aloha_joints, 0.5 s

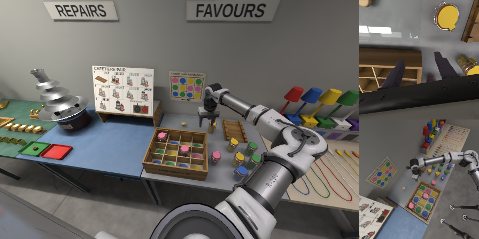R joints 42 98 -93 91 -82 87 23, 791 34 905, -1 0 -100, 43 -90 -1, 63. Torso joints 615. Base. Camera 249 26 1413, 70 23 -67, 31 -95 0
[0.734, 1.703, -1.619, 1.588, -1.429, 1.524, 0.399, 0.57, 0.615, 0.000, 0.000, 0.000]

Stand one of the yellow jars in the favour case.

[0.632, 1.663, -1.637, 1.274, -1.461, 1.539, -0.165, 0.57, 0.615, 0.000, 0.000, 0.000]
